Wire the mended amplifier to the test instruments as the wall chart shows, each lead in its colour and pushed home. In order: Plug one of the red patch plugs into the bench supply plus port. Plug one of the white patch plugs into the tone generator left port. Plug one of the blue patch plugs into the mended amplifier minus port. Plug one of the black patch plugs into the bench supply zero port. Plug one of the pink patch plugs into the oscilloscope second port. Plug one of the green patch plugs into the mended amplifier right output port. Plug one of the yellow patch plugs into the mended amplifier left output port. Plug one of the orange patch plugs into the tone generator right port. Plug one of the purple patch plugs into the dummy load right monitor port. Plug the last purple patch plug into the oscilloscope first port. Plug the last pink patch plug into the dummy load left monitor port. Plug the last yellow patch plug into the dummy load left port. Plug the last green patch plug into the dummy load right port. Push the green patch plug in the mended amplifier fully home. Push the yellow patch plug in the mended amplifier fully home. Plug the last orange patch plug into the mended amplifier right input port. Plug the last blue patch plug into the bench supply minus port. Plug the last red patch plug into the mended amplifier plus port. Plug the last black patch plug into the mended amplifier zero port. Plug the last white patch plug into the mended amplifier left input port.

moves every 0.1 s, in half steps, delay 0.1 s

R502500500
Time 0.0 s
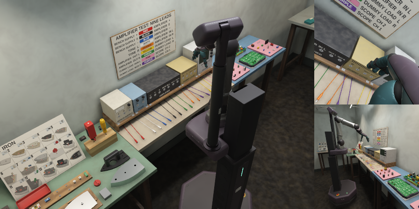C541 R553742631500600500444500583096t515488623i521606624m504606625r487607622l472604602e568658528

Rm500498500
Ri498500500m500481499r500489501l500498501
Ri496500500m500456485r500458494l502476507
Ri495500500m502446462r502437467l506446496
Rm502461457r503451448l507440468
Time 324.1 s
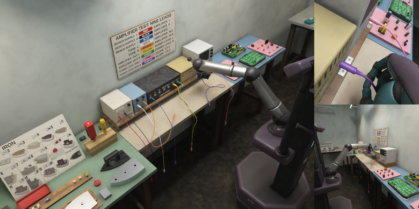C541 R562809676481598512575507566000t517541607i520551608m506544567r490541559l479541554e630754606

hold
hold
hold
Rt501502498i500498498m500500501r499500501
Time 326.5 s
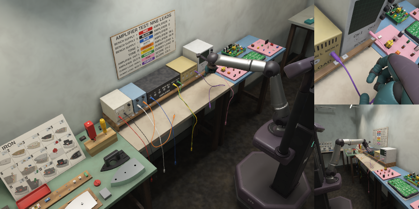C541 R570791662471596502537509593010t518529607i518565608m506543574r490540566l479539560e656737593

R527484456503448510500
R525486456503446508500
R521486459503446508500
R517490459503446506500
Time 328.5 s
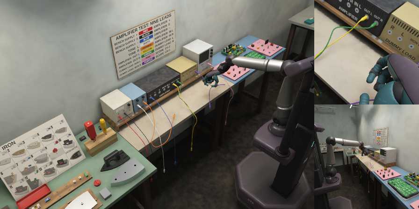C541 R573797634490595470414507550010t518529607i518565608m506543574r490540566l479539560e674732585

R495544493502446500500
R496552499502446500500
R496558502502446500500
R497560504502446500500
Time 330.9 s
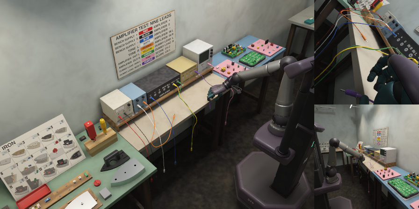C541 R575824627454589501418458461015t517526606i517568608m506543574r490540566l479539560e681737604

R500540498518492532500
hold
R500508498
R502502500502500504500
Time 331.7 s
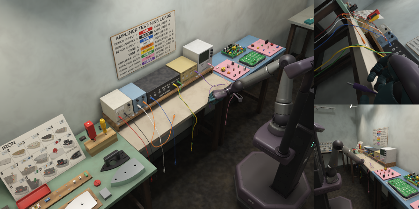C541 R575829628442581507426451455015t517526606i517568608m506543574r490540566l479539560e683741614

R489510491496496501500t500503499i500497499m500500499r500500499l500500499
R485516492t500501500i500499500m500500501r499500500l501500500
R485518496t501504499i501497499m500500499l500500499
R490514497498498502500t501500500i500500501m500500501r500500501l500500501
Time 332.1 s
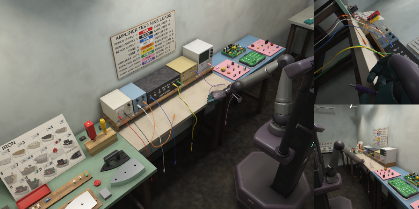C541 R573832626442581504427450454011t517528606i518566607m506543574r490540566l479539559e682743618

Rt500502499i500497499m500500499r500500499l500500499
Rt500499500i499500500m500500501r500500501l501500500
R500500500500500500500t500500501
Rt500499501i500501501r500500501
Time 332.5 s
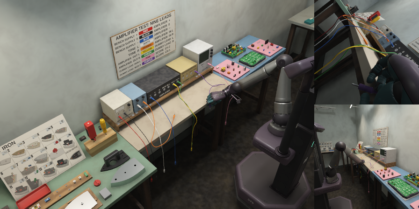C541 R572833626441581503427449454010t517529606i518565607m506543574r490540566l479539559e682744620

Rt500504500i500496500
Rt500505500
R502498498i501495500
Ri501495500
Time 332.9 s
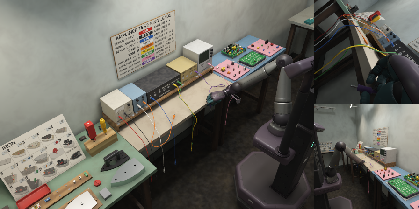C541 R572833626441581504427449454004t517533606i518561608m506543574r490540566l479539559e681744620

Rt500501500i501495500
Rt500502500i500495500
Rt500503500i499501500
Rt500503500
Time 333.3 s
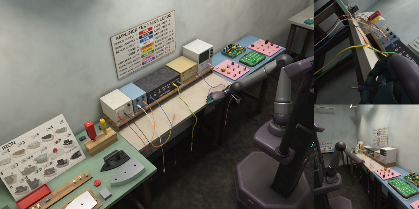C541 R572833626441581504427449454000t517534607i518557608m506543574r490540566l479539560e681744620

Rt500500499i500497499m500500499r500500499
Rt500502498i501493498m500500497r500500497l500500498
Rt500501498i501494498l500500497
Rt501503498i501495498m500500497r500500497
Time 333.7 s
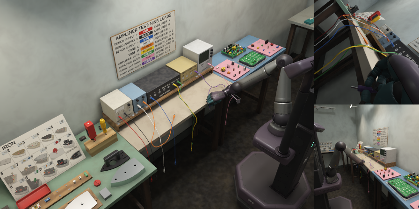C541 R572833626441581504427449454000t517535606i519556608m507543572r490540564l479539558e681744620

Rm500500497r500500497l501500497
Rm500500497r500500497
Rt500505498i501495498m500500497r500500497l501501498
Rm500500497r500501497l500501498
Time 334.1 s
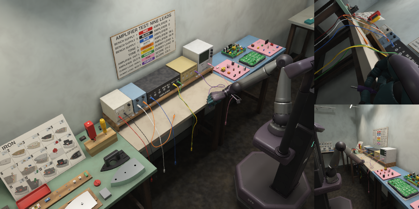C541 R572833626441581503427449454000t518534606i519555608m507544568r490540560l479539555e681744620

Ri501495497m500500497l500501498
R502496500m500500497r500501498l500501498
R505484495r500501498
R507470493498502496500m500501498l500501499
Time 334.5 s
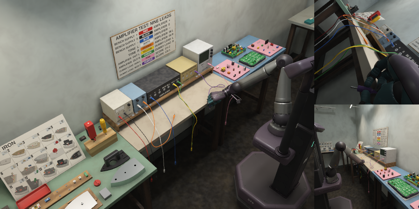C541 R572832626441581503427449454000t518534606i519555608m507544565r490541558l479541552e682744619

R509460493493506491500r500501499
R509456495488510485500
R506454499483514478500
R504452501478516473500r499501499
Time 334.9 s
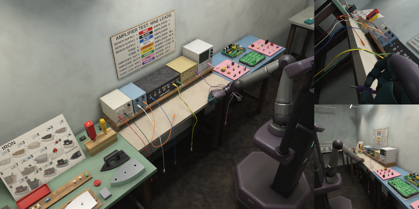C541 R573827625446584502423451459000t518534606i519555608m507545563r490542557l478542552e682740612

R502452504474520467500
R503452506471522465500
R503454508469524466500
R503454510469524466500
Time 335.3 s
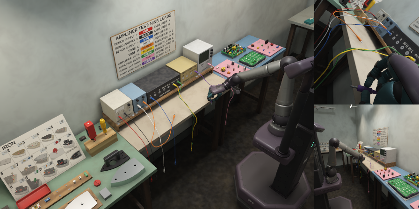C541 R574820626461592495412461473000t518534606i519555608m507545563r490542556l478542552e680736601

R504454514472528467500
R504452516474532467500
R505452520476536471500t501506497m500501499l500500499
R505452522478538473500r500501499
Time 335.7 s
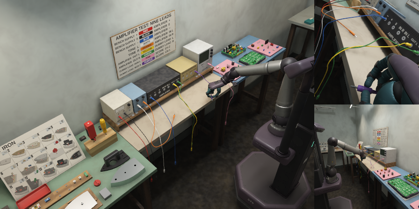C541 R575813628476596485404475492000t518534606i519555608m507545563r490542556l478542551e678734595

R507454525479540475500i501495497
R507454525481542476500
R508454527481544476500
R508454527481544476500i501494497
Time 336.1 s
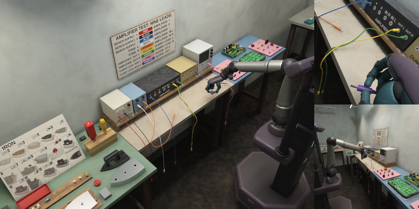C541 R576806632486596477402490518001t518534606i519555608m507546562r490543556l478542551e677733590

R508456527481544478500
R508460529484546482500
R510466529486548486500t500507497
R512472529491548491500
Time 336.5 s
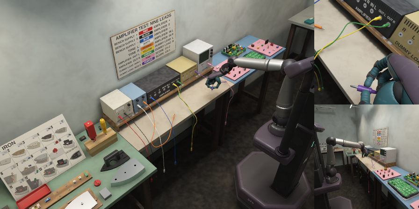C541 R577799636490595471409504541001t518534606i519555608m507546562r490543556l478542551e676733588

R514478528493550495500
R514482528496552499500
R514484528496552501500
R514486528498552500500
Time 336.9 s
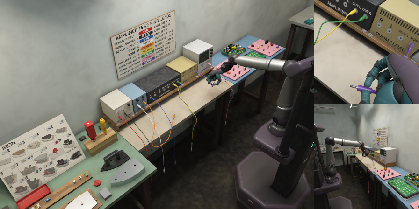C541 R578796641485594471424507564001t518535607i519555609m507546562r490543556l478542551e677732584

R514486530498552500500
R514486528498552500500
R514486530498552500500
R512484529498552500500
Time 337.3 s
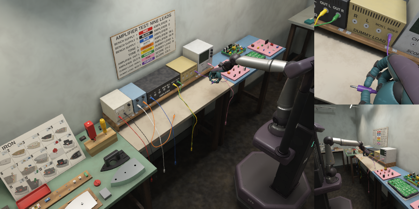C541 R580795645478594474442508581001t518535607i519555609m507546562r490543556l478542551e677732582

R512486529498552500500
R512486529498554500500
R514486528498554502500
R512488531498554502500
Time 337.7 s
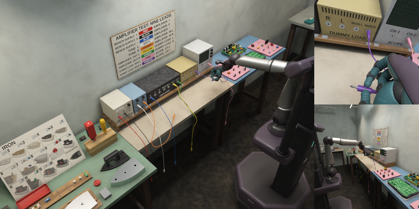C541 R581793650471594480467510594001t518535607i519555609m507546562r490543556l478542551e677732580

R511492535498552502500
R509496539500552502500
R506502546500552502500
R504508550502554502500
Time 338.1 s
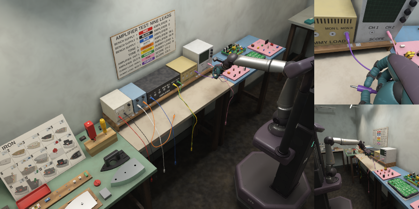C541 R582792655466593489494510599001t518535607i519555609m507546562r490543556l478542551e676732582

R503512556502554504500
R502516558502554504500
R502516560502552504500
R500518561502552504500
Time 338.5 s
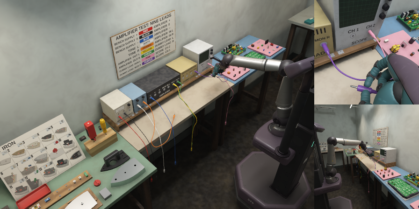C541 R582794664463593500523510597001t518535607i519555609m507546562r490543556l478542551e671733587

R500518561502552504500
R500518559504552503500
R500518559504552503500
R500518559504552503500t502507497
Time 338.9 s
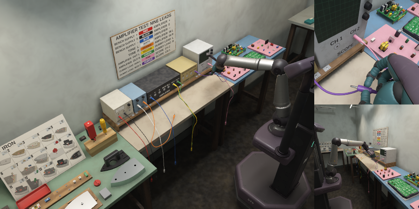C541 R582797675463592511549509587001t518535607i519555609m507546562r490543556l478542551e664735594

R500518561502554504500
R499516557502550504500
R499512542502536502500
hold
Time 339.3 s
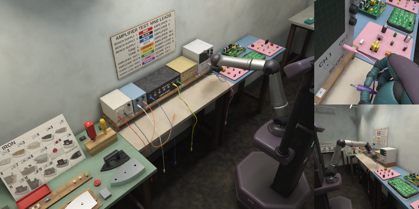C541 R581800684466591523571509570001t519535607i519555609m507546562r490543556l478542551e655739601

hold
hold
R502498500500502500500
hold
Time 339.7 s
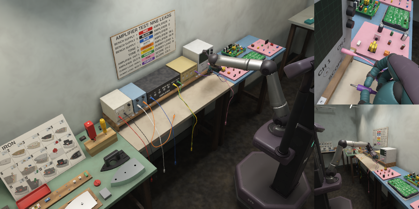C541 R581800686467591525575509566001t519535607i519555609m507546562r490543556l478542551e652741603

hold
hold
hold
hold
R490498515502502502500t500507496i501492495
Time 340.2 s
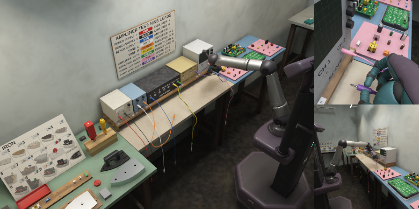C541 R581800686467591525575509565001t519535607i519555609m507546562r490543556l478542551e651741603

R478498531502502504500t500508495e478520529
R467496545504504503500t500510495i501490494e467528539
R466496549504504503500
R474496536504504503500
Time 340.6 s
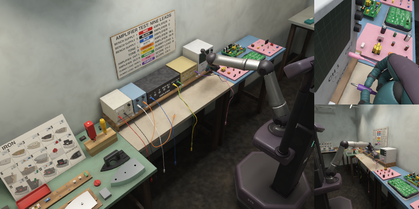C541 R578800691467590527576509565000t519535606i519555608m507546562r490543556l478542551e649744606

hold
hold
hold
hold
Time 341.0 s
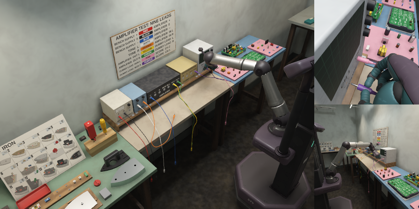C541 R575800694466590529577509564000t519535606i519555609m507545562r490543556l478542551e645747609

hold
R497498504
R491498507
R489498511
R491498511
R495498509
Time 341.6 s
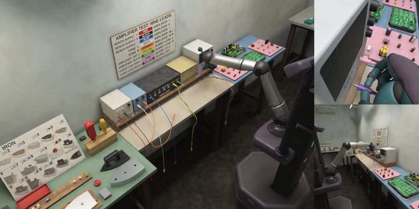C541 R573800695466590529577509564000t519535606i519555609m507545562r490543556l478542551e644748610

hold
hold
hold
hold
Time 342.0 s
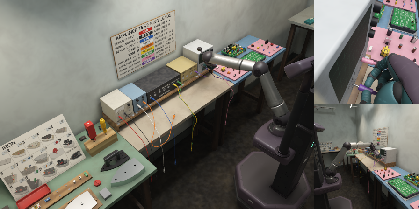C541 R573800696466590529577509564000t517535606i519555609m507545562r490543556l478542551e643748611

R507496495500494500500
R511492489500490502500
R512492486
hold
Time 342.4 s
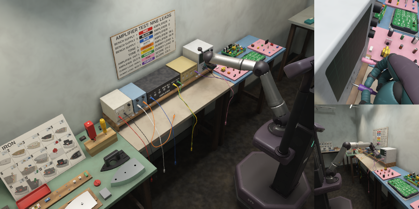C541 R573799696465589528575509566000t518535606i519555609m507545562r490543556l478542551e644748610

R507496493500498500500
R504498498
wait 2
R501502506
R497504510
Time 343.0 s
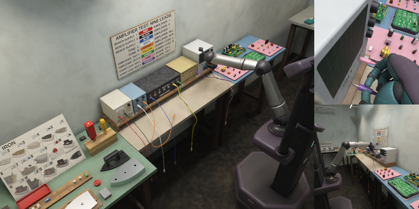C541 R574799694464589527574509567000t518535606i519555609m507545562r490543556l478542551e646746609

R494504515
R492500513
hold
hold
